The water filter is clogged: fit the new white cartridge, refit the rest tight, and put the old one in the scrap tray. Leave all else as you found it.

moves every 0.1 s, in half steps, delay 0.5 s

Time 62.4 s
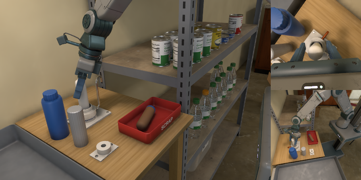C526 R449580416460592497491500600056e534473384

R510484473500506500500
R509496467500508500503
R507504465500508500500
R508510461500508500500
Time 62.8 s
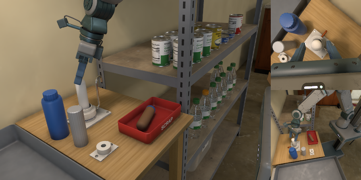C526 R452568415460591497492499600056e539467381

R511516447500512502500
R514522432500516502505
R515526417502518502500
R516526413502518502500
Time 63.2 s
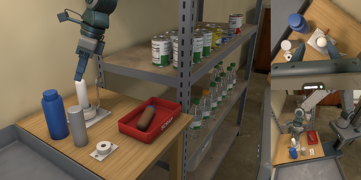C526 R454564410459591499496499600059e542463376

R515522428500516502500
R511516447500512502500
R506510473
hold
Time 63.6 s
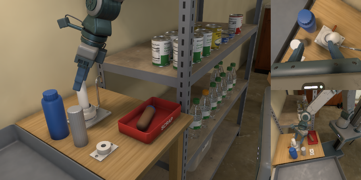C526 R456568399458591502505500600064e543460369

hold
hold
R489520502
R477542503
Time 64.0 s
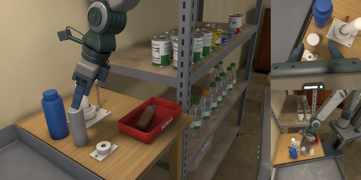C526 R459573384457590507516500599064e544459358

R466562507e451544510
R464566507
R472554504
R483536505
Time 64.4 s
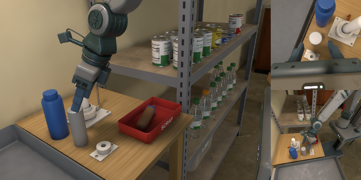C526 R459573382457590507517500599064e544459357

R491518502
R496508499
hold
hold
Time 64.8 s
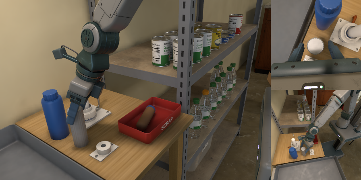C526 R453585383458590507517500599064e535468359

R502500502500500500460
R502500502500500500460
R500500500500500500460
R500498500500500500490
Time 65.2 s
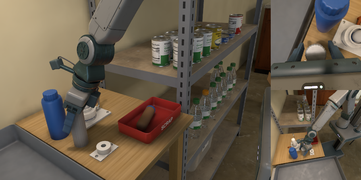C526 R450590384457590507517500599064e531472361

R500498500500500500490
R500500500500500500490
R500500500
hold
